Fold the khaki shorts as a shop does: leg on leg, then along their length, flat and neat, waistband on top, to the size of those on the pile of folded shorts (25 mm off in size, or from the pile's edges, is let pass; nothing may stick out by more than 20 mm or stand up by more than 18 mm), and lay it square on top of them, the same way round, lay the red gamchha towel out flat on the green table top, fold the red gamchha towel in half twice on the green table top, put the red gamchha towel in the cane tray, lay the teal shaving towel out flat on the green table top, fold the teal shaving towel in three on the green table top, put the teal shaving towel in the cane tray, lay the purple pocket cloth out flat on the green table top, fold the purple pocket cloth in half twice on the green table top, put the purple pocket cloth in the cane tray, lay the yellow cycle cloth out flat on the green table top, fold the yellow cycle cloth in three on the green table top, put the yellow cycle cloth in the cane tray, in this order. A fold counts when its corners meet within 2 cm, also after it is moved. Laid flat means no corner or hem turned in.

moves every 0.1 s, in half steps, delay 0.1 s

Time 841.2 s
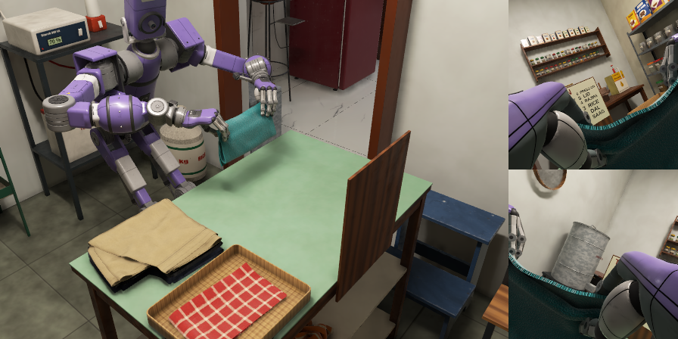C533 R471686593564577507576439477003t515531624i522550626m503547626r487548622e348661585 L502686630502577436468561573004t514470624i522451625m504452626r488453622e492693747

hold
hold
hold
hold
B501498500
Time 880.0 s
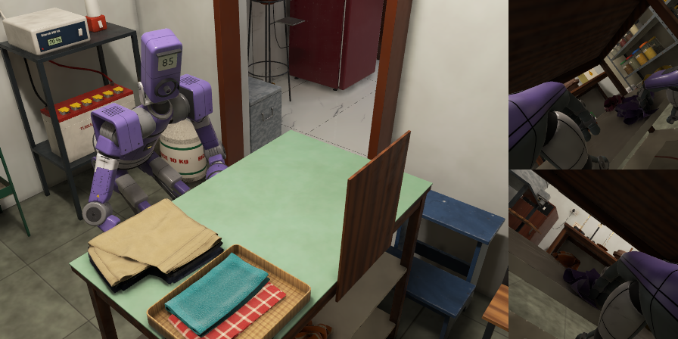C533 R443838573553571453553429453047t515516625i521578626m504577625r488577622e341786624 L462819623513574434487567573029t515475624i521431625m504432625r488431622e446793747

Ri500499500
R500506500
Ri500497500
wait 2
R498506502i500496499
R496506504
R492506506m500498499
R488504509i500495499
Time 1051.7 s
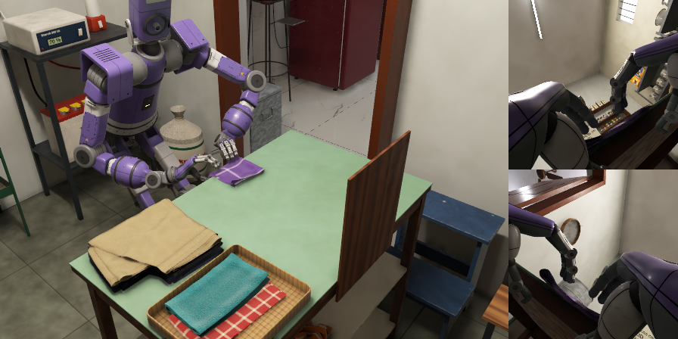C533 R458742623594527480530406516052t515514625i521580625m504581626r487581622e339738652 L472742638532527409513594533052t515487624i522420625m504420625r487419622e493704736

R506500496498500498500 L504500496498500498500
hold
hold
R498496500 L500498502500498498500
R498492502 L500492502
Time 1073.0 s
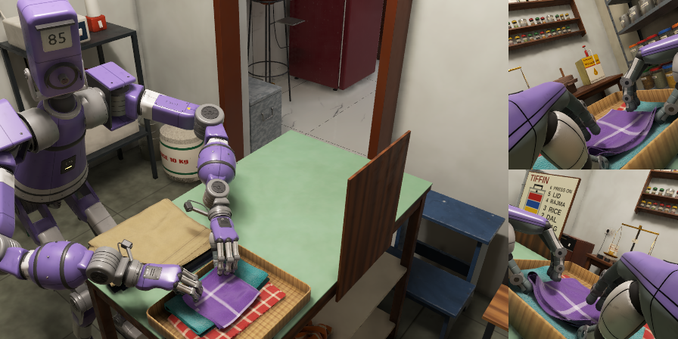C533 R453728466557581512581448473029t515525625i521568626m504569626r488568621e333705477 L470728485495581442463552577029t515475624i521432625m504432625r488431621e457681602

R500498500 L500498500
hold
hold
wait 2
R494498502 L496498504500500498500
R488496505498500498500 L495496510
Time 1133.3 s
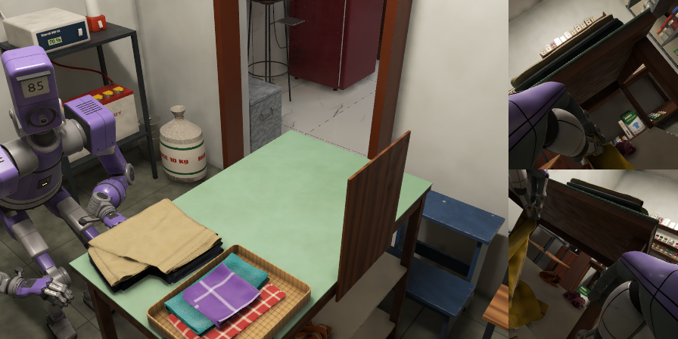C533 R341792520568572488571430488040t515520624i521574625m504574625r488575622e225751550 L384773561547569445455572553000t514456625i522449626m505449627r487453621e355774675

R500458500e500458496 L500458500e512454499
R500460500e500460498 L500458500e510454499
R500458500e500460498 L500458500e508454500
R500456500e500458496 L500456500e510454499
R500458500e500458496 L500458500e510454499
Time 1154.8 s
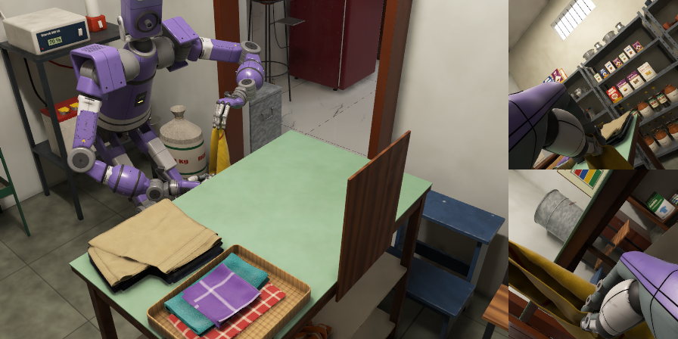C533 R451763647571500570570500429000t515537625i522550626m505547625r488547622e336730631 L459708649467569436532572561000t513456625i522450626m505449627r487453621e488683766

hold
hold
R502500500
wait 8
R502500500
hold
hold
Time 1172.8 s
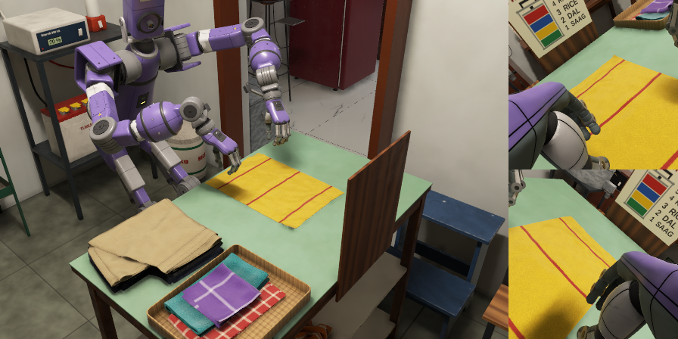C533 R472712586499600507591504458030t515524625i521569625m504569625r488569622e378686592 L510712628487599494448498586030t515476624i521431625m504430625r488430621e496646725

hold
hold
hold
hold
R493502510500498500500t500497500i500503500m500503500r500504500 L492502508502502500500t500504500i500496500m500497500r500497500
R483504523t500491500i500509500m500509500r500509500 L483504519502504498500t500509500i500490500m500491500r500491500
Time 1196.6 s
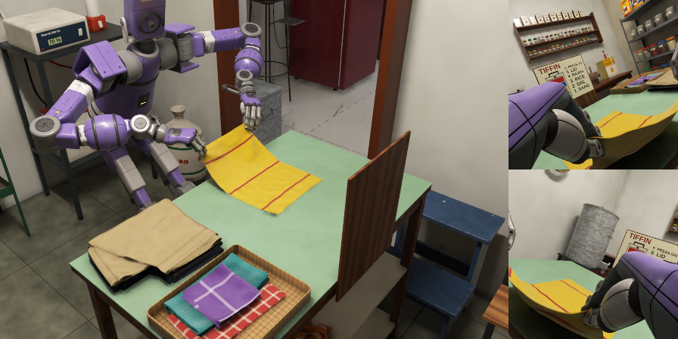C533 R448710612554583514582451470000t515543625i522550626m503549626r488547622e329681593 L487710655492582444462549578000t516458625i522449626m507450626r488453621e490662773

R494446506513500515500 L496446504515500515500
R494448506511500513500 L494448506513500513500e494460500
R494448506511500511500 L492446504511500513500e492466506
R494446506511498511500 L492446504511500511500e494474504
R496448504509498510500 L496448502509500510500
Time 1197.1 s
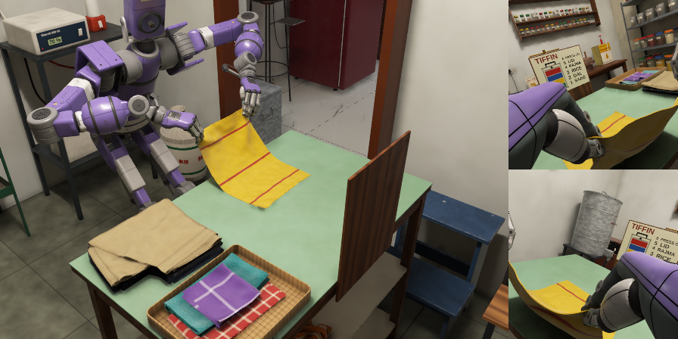C533 R446696614544587523587464466000t515543625i522551626m503550626r488547622e332674590 L485696657482587453457536583000t516458625i522449626m507450626r488453621e488652773

R500444500506500508500 L498444502506500508500
R500450500506500506500 L500448500506500508500e498490500
R500448502504500504500 L500448500504500506500e498494500
R500458500 L500460500e500500498
R500466500502500502500 L500466500500500502500
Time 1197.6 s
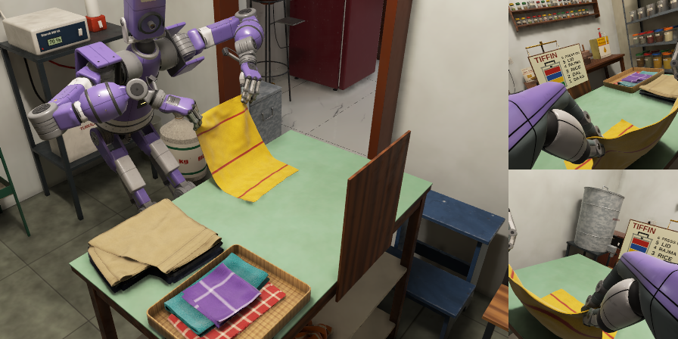C533 R446683614540587527589470465000t515543625i522551626m503550626r488547622e335669589 L485683657478588457455530584000t516458625i522449626m507450627r488453621e488648774

R500484500 L500484500
hold
hold
hold
R500500500
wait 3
R508498494 L508498494
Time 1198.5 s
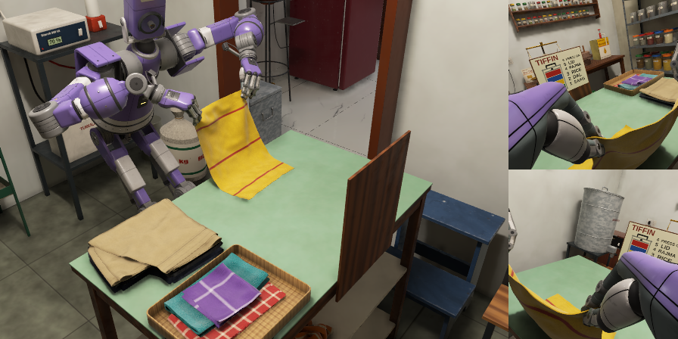C533 R446681614540587528589470465000t515543625i522551626m503550626r488547622e336668588 L485681657477587457455530584000t516458625i522449626m507450627r488453621e488648774

R517498487 L517496487
R529496478 L527496480e511502481
R535496474 L535496474e515506475
R536496472e532498494 L538498472e516508467
R536498470 L538498470
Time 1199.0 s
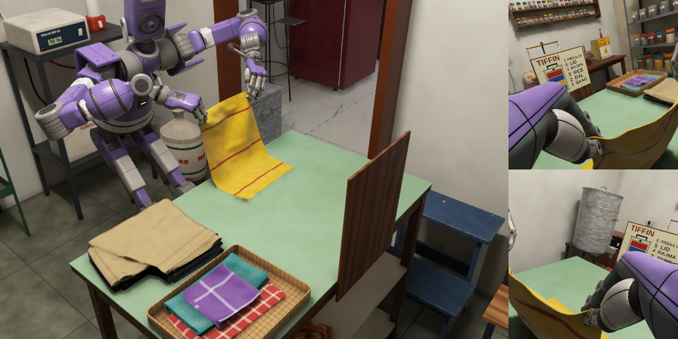C533 R453680609540588528589471465000t515543625i522551626m503550626r488547622e342669587 L492680652477588457455529584000t516458625i522449626m507450627r488453621e490649768

R536500468 L534500470
R536502468 L536500468
R536502470498502498500 L536502470
R536502468 L536502470498498498500
R536504468 L536504470
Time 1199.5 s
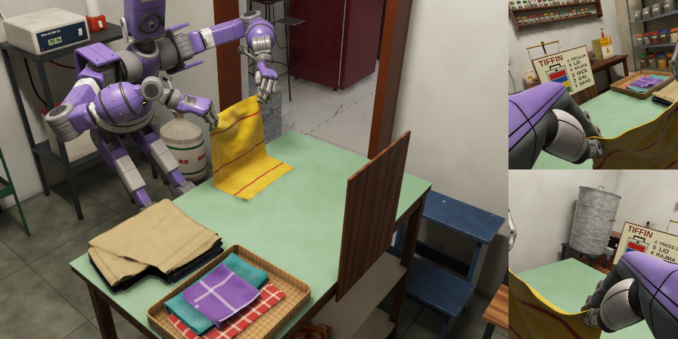C533 R462680600540587527589470465000t515543625i522551626m503550626r488547622e351670586 L501680644477587457455530584000t516458625i522449626m507450627r488453621e494648760

R534506470498500498500 L534506470
R532510472 L534510470500500498500
R530514472498500498500 L532512472498500496500e508498467
R531520474498500498500 L531520474
R529526474498500496500 L529526474498500498500
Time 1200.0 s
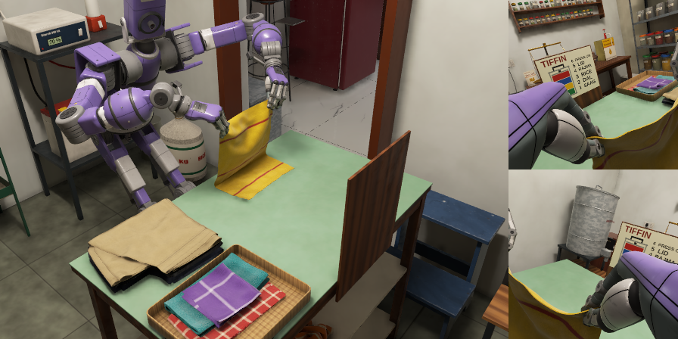C533 R471683593541587526588468466000t515543625i522551626m503550626r488547622e358672586 L509683636479587456456532584000t516458625i522449626m507450627r488453621e496648751

R529532476498500496500 L529532476498500498500
R529534474 L529532476496500496500
R527532476498502496500 L527534476
R525532476496502496500 L527534476498498496500
R525532478496500496500e516510503 L527534478496498496500
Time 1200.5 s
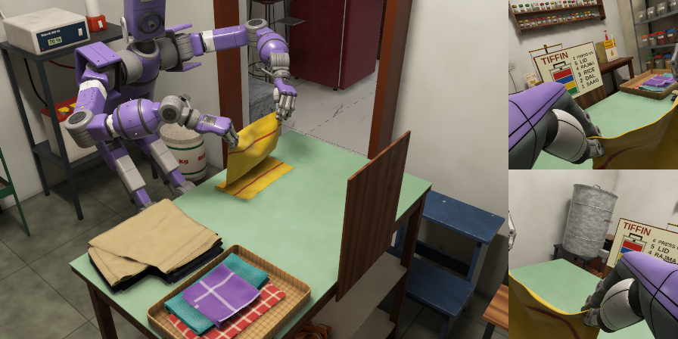C533 R478692586544587524587465466000t515543625i522551626m503550626r488547622e363677587 L516692630481587454456535583000t516458625i522449626m507450627r488453621e498653744

R525534478496500496500 L527532478496500494500
R527532478496500496500 L527532478496500496500
R527530476496500496500 L527528476496500496500
R529526474496500496500 L529526476496500496500
R529522474496502494500 L529522474496500494500
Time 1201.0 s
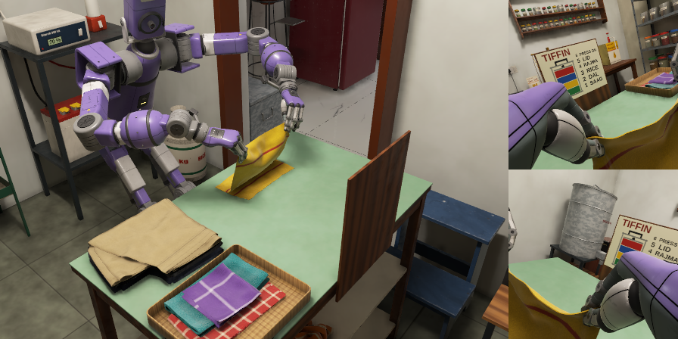C533 R485700580547586521586461468000t515543625i522551626m503550626r488547622e369680588 L523699624484586451458539582000t516458625i522449626m507450627r488453621e499661738

R525516478 L525518478
R519512483498500496500 L519512483
R512504491 L512506491500498498500
hold
R500498500
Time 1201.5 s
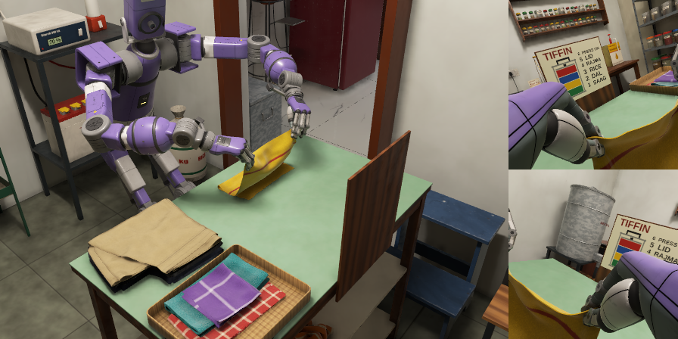C533 R489702577549585519585458468000t515543625i522550626m503550626r488547622e373682590 L528702620486585450458541581000t516458625i522449626m507450626r488453621e499665733

hold
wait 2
R506502496 L506502496498500500500
R511506489 L512506491498500498500
R517514485498500498500 L515516485498500498500
R515520485496500496500 L517518485498500496500
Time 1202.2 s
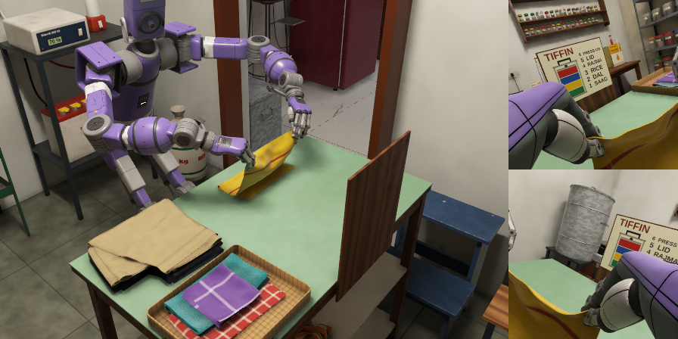C533 R491703575549585519585458468000t515543625i522550626m503550626r488547622e375683590 L529703619487585449459542581000t516458625i522449626m507450626r488453621e499667731

R511524489496500496500 L513524489498500496500
R508526494498502496500 L508526494496500496500e498522492
R504530498498502496500 L504530498496500496500e498518498
R500530500498500496500 L500530500
R492528506 L492526506498500496500
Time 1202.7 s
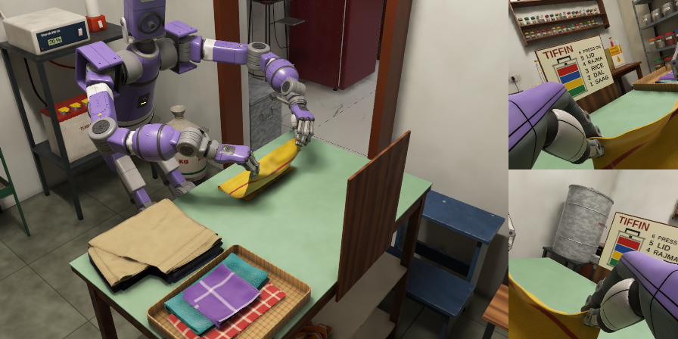C533 R493709573552584516583454469000t515543625i522550626m503550626r488547622e376687592 L532710617490584447460546579000t516458625i522449626m507450626r488453621e498672729

R485520513498500498500 L485520513
R479510519e470500494 L479512519498500498500
R475504522e467496492 L477502521
R475500522e468500494 L475500522
R475504522500500498500e470500494 L475502522
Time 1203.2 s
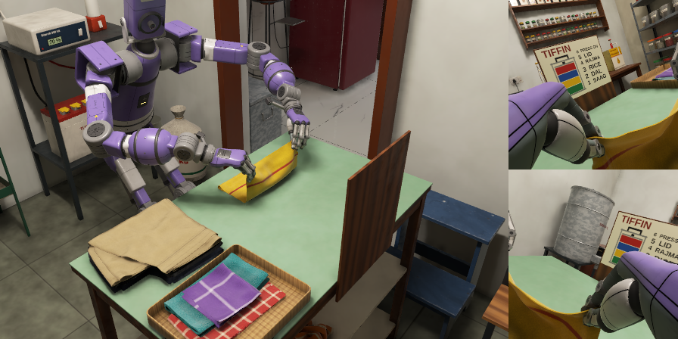C533 R489713577553583515583453470000t515543625i522550626m503550626r488547622e369688591 L527713620491583445461548579000t516458625i522449626m507450626r488453621e499671735

R475504522498498498500e468504496 L475502522498500498500
R475506522498498498500e470506498 L475504520
R477510521498500498500 L475510520498502496500
R477510519498500496500 L475512518498502496500
R477516519496500496500 L477516519498500496500
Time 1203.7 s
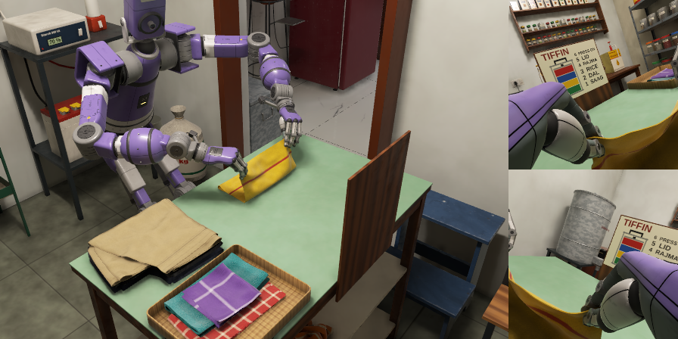C533 R482715583555583514582450471000t515543625i522550626m503550626r488547622e361690590 L521715626493582444462550578000t516458625i522449626m507450626r488453621e499662740

R479516517496500494500 L479514517496500496500
R481520517 L479520517496500496500
R481522517498500496500 L481524517498500496500
R483522515496500494500 L481522517498500496500e499508516
R483522517496500494500 L481520515496500494500e499522522
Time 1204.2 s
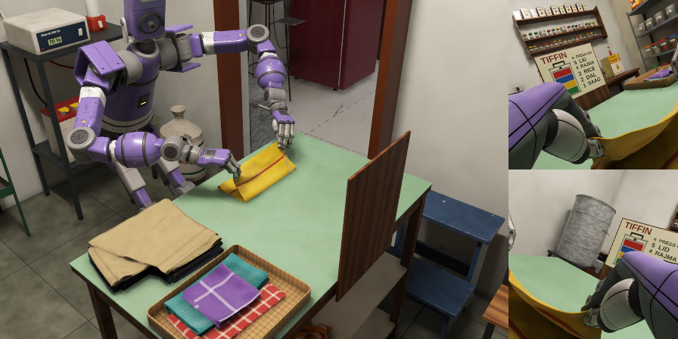C533 R477719587558581511580446472000t515543625i522550626m503550626r488547622e355695592 L516719630496581441464553576000t516458625i522449626m507450626r488453621e499658741

R483522517496500496500 L483524517496500494500e499526520
R483522515496500496500 L483522515496500494500e499524516
R485518511496500496500 L485518511496500496500
R490514509496500496500 L490514507
L494508504
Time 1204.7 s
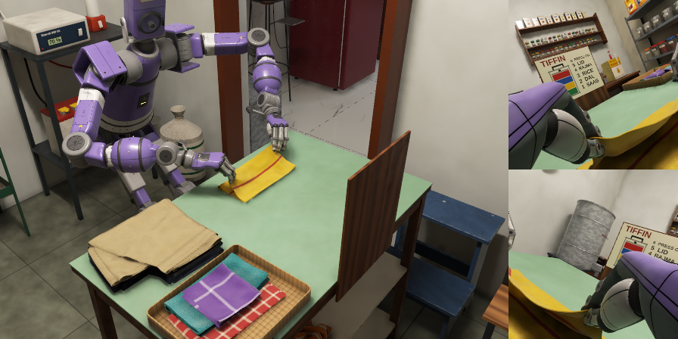C533 R473724590561579508578442475000t515543625i522550626m503550626r488547622e350701596 L512724634499579438466558574000t516458625i522449626m507450626r488453621e498663745

R498504502
hold
hold
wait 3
R500502502 L498504502498500498500
R498506502498500498500 L496506504498500496500
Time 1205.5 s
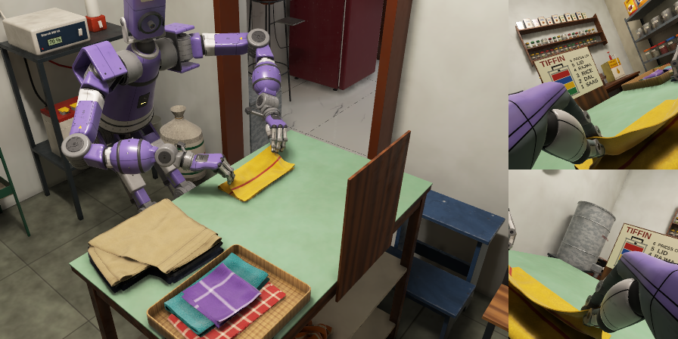C533 R473725591562578507577442475000t515543625i522550626m503550626r488547622e350701596 L511725634499579438466558574000t516458625i522449626m507450626r488453621e498664745

R494510504498500496500 L492510506496500496500
R492512506496500494500 L490510509496500494500
R492512506496500494500 L490514509496500494500e499518510
R492514508496500494500 L488516509496500494500e497524514
R490514509496500494500 L488514509494500494500e497524512
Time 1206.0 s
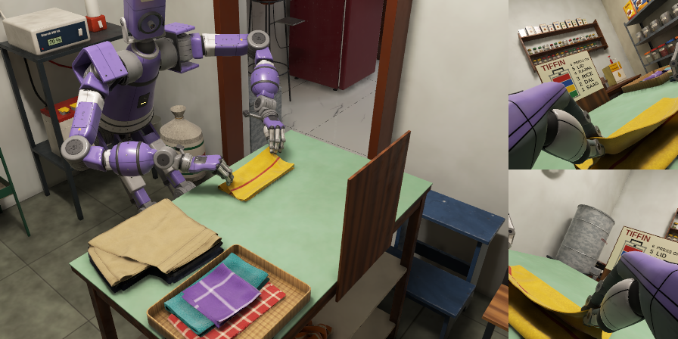C533 R471728592564576505575438477000t515543625i522550626m503550626r488547622e348706599 L510728636502576436468562572000t516458625i522449626m507450626r488453621e498667747

R490512509494500494500 L490510509494500494500e497520510
R490514507496500494500 L492512508496500496500e497518510
R494508506 L494508504
R498506502498500498500 L496506502498502498500
R500502502
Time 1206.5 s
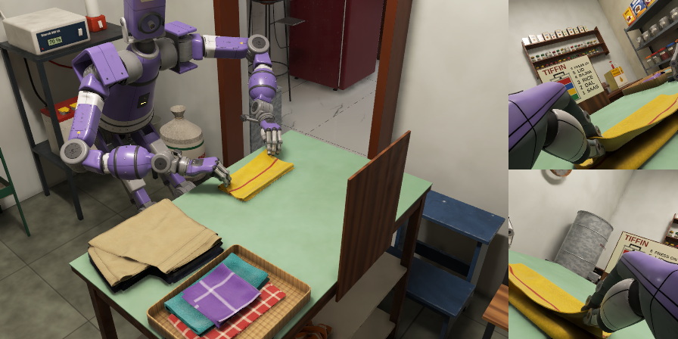C533 R470731594568574503572434479000t515543625i522550626m503550626r488547622e345710602 L508730638505574433471565570000t516458625i522449626m507450626r488453621e497671749

R500500500
hold
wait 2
Ri497479489 L502498500t504465481m498512493
R502498498502500502500t504524488i498487494m501494495r499505500 L502496498502498502500t502475488i498513494m498506495r499495501
R502496498t501501497i500505500m501508498r499512500 Lt500497497i499495500m498493499r499486501
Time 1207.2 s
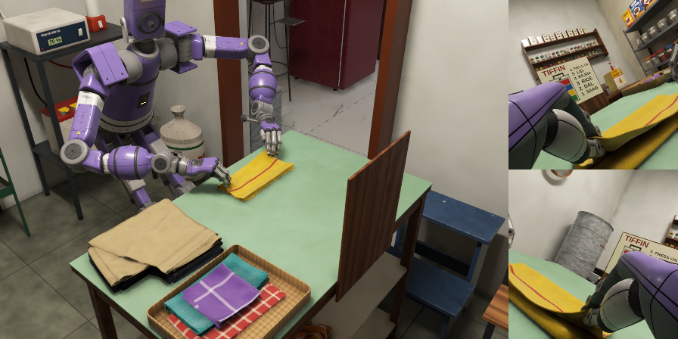C533 R470731594567574503572434479000t515543624i522550626m503550626r488548622e346709602 L508730638505574433471566570000t516458625i522449626m507450626r488452622e497671749

R500494498t501485500i499515501m501514500r499520500 L500498500t499513500i499486500m498487500r500483500
Rt501482500i499517500m501513499r500517501 L500498500t499517500i499484500m499487500r501488500
R500496500500500502500t501481501i499515499m500513500r501510500 L500494500t500518501i500485499m499486500r501491499
R500496500t500492500i500506499m500506500 Lt500508500i500494499m499493499r500495500
R500496500t500499500 L500496500t500502500m500496500
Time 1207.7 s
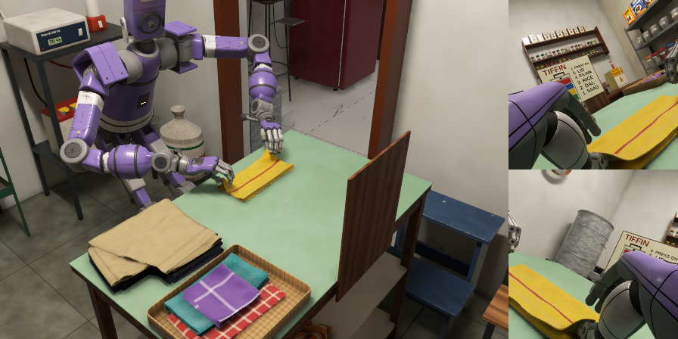C533 R470729594567575503573435479029t515525624i521569625m504567625r487567622e346708601 L508729638505574433470565570028t515475624i521431625m504433625r488433621e497670749

R500496502i500499500 L498496500t500499500i500502500
R500494502i500499500 L498496502
hold
hold
hold
R494500504 L496498504
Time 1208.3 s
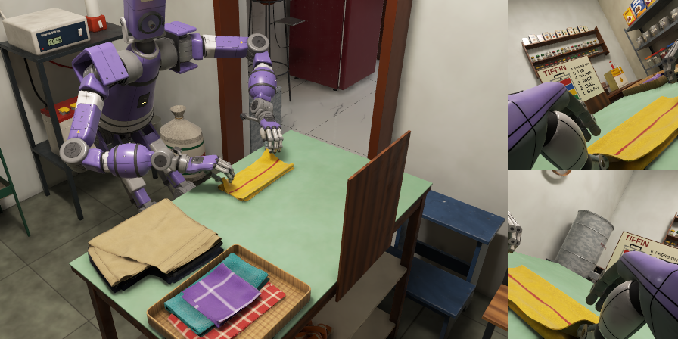C533 R470729594567575503573435479026t516526624i521568625m504568625r488568622e346708601 L508729638505574433470565570027t515474624i521433625m504432625r488432622e497670750

R488500509 L490498509
R481500515 L483498515502500502500
R477498519 L477498519
R475496522502500502500 L475496522
R477492521 L475494522502502502500
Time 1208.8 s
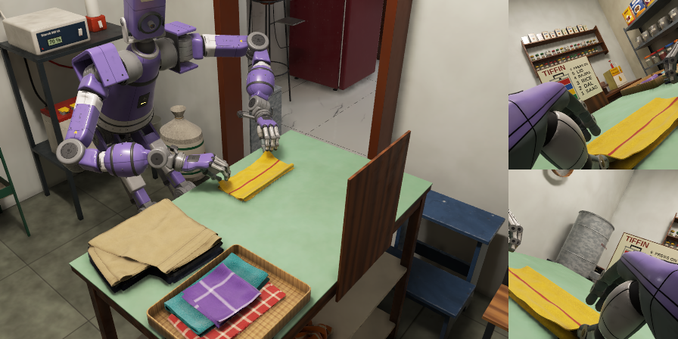C533 R465728598566575503574436478026t516526624i521568625m504568625r488568622e341710603 L503728642504575434470564571027t515474624i521433625m504432625r488432622e497669753

R481488517504500504500 L479488517504500504500
R485482515506500508500 L485482513506500508500
R490474509509500510500 L488474509509500510500
R494470504509498510500 L494468504509502512500
R502468498511498511500 L502468498509500512500
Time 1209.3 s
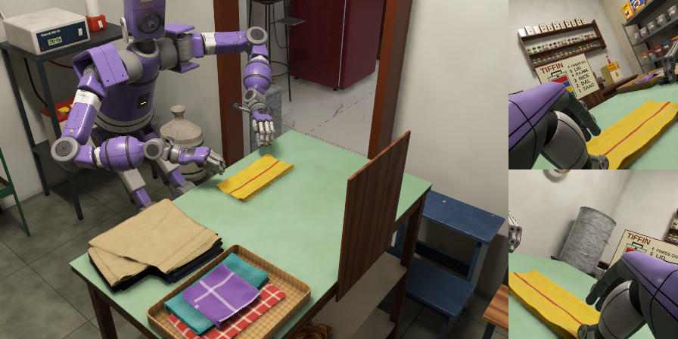C533 R461723601562578508577442475026t516526624i521568625m504568625r488568622e339706601 L499723645499579438466558574027t515474624i521433625m504432625r488432622e496663757

R508470494511500511500 L508470494509500512500
R510476491509500510500 L510476491509500510500
R510482491506500508500 L510484491506500508500
L506490494504500504500
hold
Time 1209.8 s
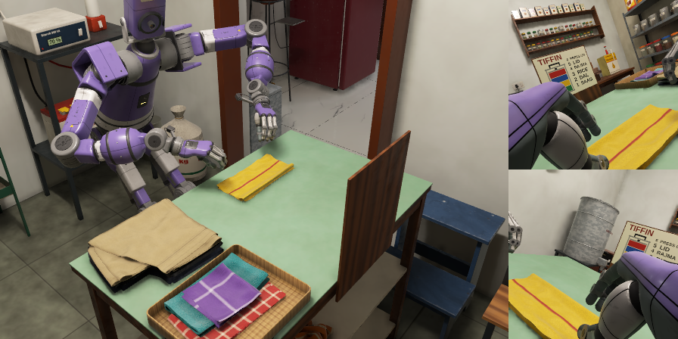C533 R463718600555582513582450471026t516526624i521568625m504568625r488568622e342700596 L501718644493582443462550578027t515474624i521433625m504432625r488432622e496656755

hold
hold
R514500495498500500500t499498500i500502500m500502500r500503500 L505500488502500496500t500502500i500497500m500498500r500497500
R528500492494500502500 L513500475502502494500
R541502488488500503500 L518504461503502490500r500498500
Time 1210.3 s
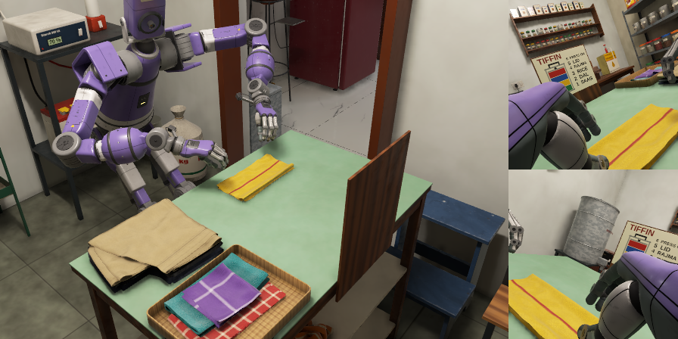C533 R466718599555583512582450472029t515525624i521569625m504569625r488570622e345701596 L502717641495583444463550578030t515475624i521431625m504431625r488430622e497655752

R551506487484498505500t500499500 L521508455505502488500
R553510487484498505500 L521508451507500484500
R547510487484498503500 L521510455507500484500
R541512490484498503500 L518512461505502484500
R537516490484500503500 L514516467505502486500
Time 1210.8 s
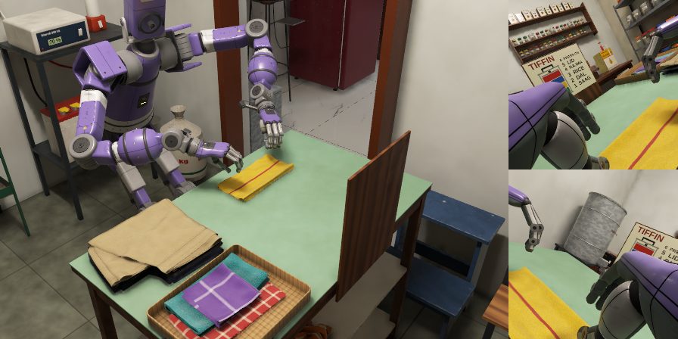C533 R478720595552586502584449481030t515524624i521570625m504569625r488570622e358702596 L508720630505586448471551581031t515476624i521430625m504430625r488430622e498652737

R532518492484500503500 L512518473505500486500
R524520493484498503500 L509520477505500486500
R518522495488498503500 L507524484505502490500
R514528495494498502500 L505528488504504494500
R510538497498496500500 L506538492
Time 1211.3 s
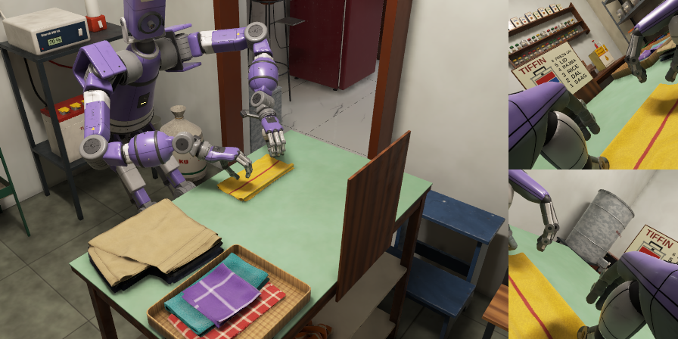C533 R484726593549587493586450487030t515524624i521570625m504569625r488570622e365704597 L510726625512587452478549584031t515476624i521430625m504430625r488430622e498653729

R508544496500496500500 L504542494500504498500
R504542498 L502542496
R502528500500498500500 L502530498
R500516500 L500516500
hold
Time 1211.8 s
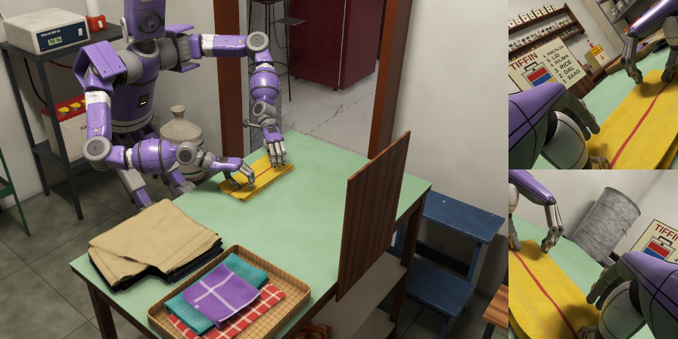C533 R485734593550587494586450490030t515525624i521570625m504569625r488570622e366705599 L511734624512587452480550584030t515475624i521430625m504430625r488430622e499661728

hold
Rt500498501 Lt500502500
hold
R496502504t500497501 L496502504t501503501
R490502509e490500497 L492502506
R485504513t500496501 L485502513t501504501
R481504517 L481502517500502502500
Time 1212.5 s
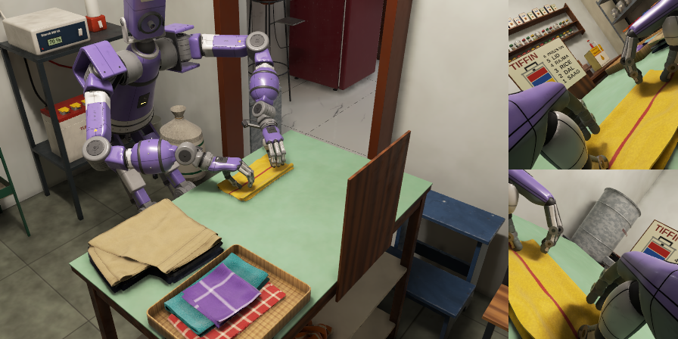C533 R484734594550587494586450490028t515526624i521570625m504569625r488570622e364706598 L510734625512587452480550584029t515474624i521430625m504430625r488430622e499660728

R477502519t500495501 L479502519t501506501
R477502519t501494501 L479502519
R477502519 L477502517500500500500t500506501
R477504519t501494500 L479502517t500506501
R475504520t501494500 L479502519t500507501
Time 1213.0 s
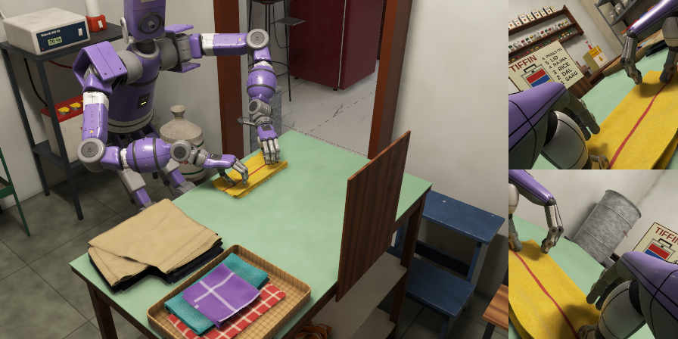C533 R478734599550587494586450490029t515525625i521570625m504569625r488570622e359708600 L504734629512587451480550584030t515475624i521430625m504430625r488430622e499659732

R475504520t501494500 L479502519
R477504519t501494501 L477504519
R477504519t501494501 L479504519
R477504519t501494501 L479504519e499506520
R477504519e478504505 L479504519t501507500e501510522
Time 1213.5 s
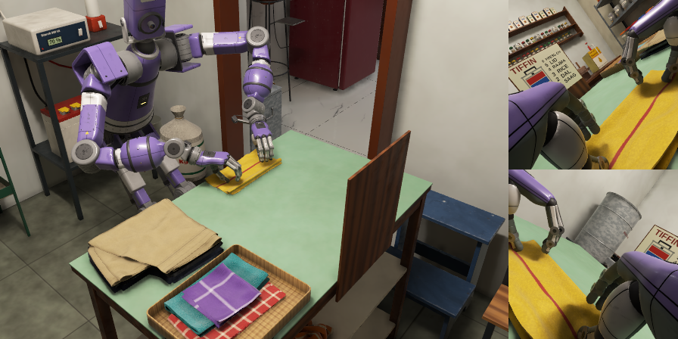C533 R472734604550586494586450490030t515525624i521570625m504569625r488570622e353709601 L499734634512587451480550584030t514475624i521430625m504430625r488430622e499658736

R477504519 L477504517e501506520
R477506519 L479506519
R481502515 L483502515
R487504513t501493501 L487502511
R492504506t501493501 Lt501507501
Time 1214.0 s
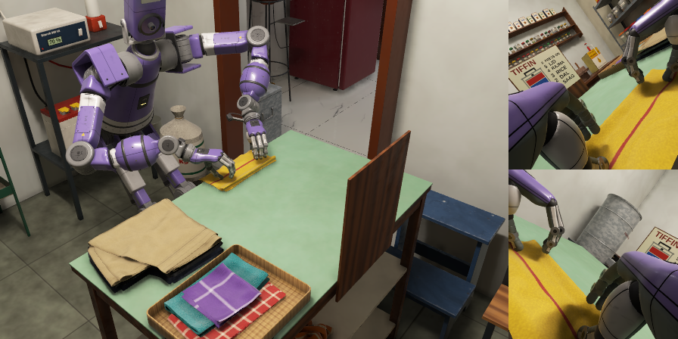C533 R467734608550587494586450490030t515524624i521570625m504569625r488570622e349712602 L494734638512587452480550584031t515476624i521430625m504430625r488430622e499658739

hold
Lt502506502
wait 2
R500498500 L500498502
R500488500 L498488502
R500478500t500493501 L500480500
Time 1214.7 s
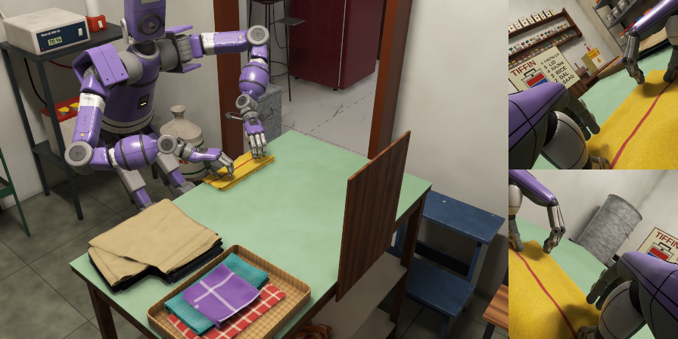C533 R467733609550587494586450490032t516522624i521570625m504569625r488570622e349711602 L494733639511587452480550585033t516478625i521430625m504430625r488430622e499657740

R500472498t500497501 L500474498t500501500
R500478500t499504500 L500480500t499496499
Rt499506499 L500488500t499495499
hold
Rt500503499
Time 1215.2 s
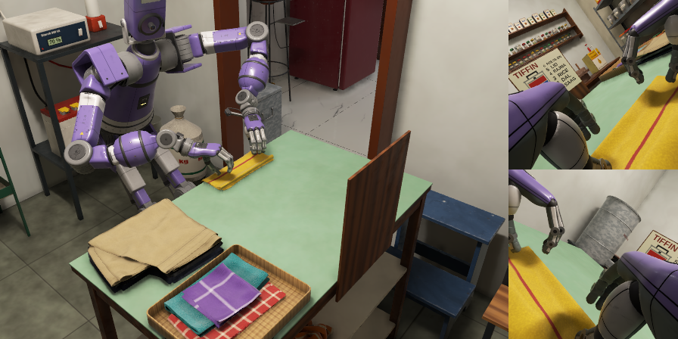C533 R467729609549587494586450490033t515522625i521570625m504569625r488570622e349710600 L494729639511587452480550584033t516478625i521430625m504430625r488430622e498654741

Rt500501500i500501500m500501500r500501500 Li500499500m500499500r500499500
R494498502500500498500t500494500i500507500m500507500r500506500 L496498504498500500500t499505500i500494500m500493500r500493500
R484494507500500496500t500490500i500511500m500511500r500510500 L491494513496500498500t499510500i500490500m500490500r500490500
R473490514500500492500i500509500 L481490523492500498500m500491500r500491500
R463488520499500490500 L476488533490500499500e495524554
R459488522497500488500 L472490538490500497500e492540561
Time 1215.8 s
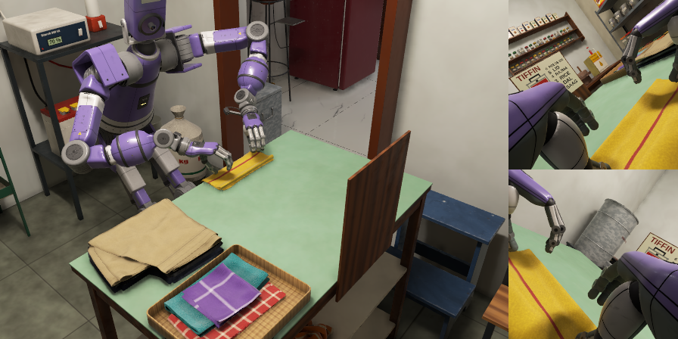C533 R463727611553585494584447490050t515515624i521580625m504580625r488580622e343711602 L491727642512585448480553582050t515486625i521421625m504421625r488420622e498657747

R459492522497500488500 L472492538488500497500e490542567
R461496520499500488500 L474496534486500497500e485548559
R463502520499500486500 L476502533486500497500e483548555
R465506518497500478500 L478506533480500495500e481550553
R463514518496500472500 L478514535474500494500e477560551
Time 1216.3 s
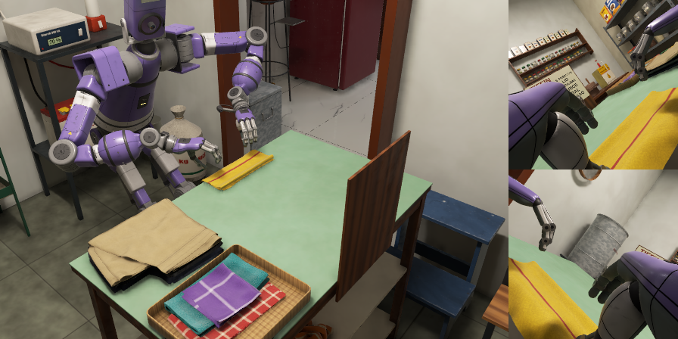C533 R453726616563578492577437491052t515514624i521580625m504581625r488580622e330714609 L485726651515578439482563576052t515487625i521420625m504420625r487419622e494669762

R463518516496500470500 L478518535471500492500
R467522514496500470500 L480524531469500492500
R475530512494500470500 L483530523471502490500
R484536507490500475500 L489536515475502489500
R490542505489500477500 L492540506479500487500
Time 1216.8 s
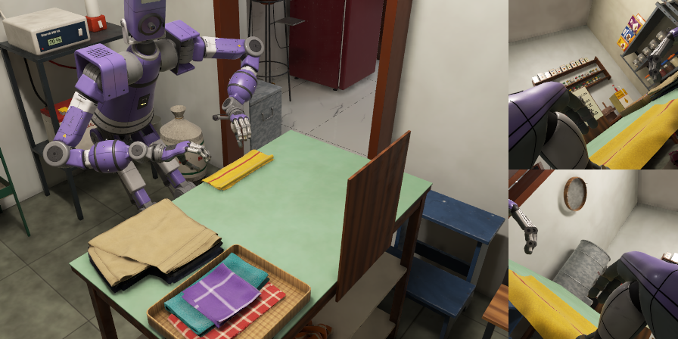C533 R446730620581558489558419494052t515514624i521580625m504581625r488580622e319725632 L480731658520559421488581557052t515487625i521420625m504420625r487419622e491681766

R496548502487500481500 L496548502481500483500
R502550498485500481500 L502548498483500481500
R512544491481500479500 L512544491483500479500
R519534485481500477500 L519534483481500477500
R527518478483500479500 L525520476483500479500
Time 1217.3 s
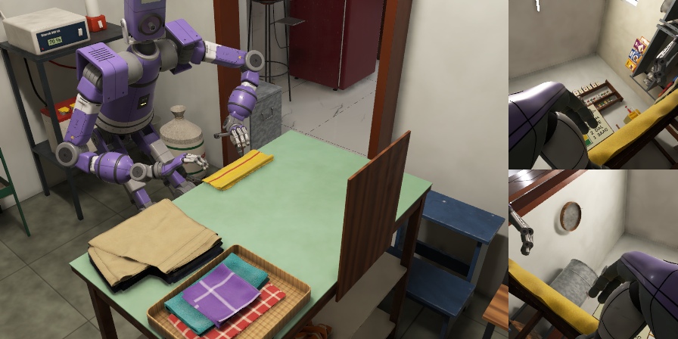C533 R447741619590540482542409507052t515514624i521580625m504581625r488580622e326735648 L481741657528540413502591542052t515487625i521420625m504420625r487419622e491693756

R527508476485500483500 L527508476485500483500e502520460
R525502478487500487500 L523502479489500487500
R515500487494500492500 L515500487494500492500
R508500494 L508500494
R502500498500500500500
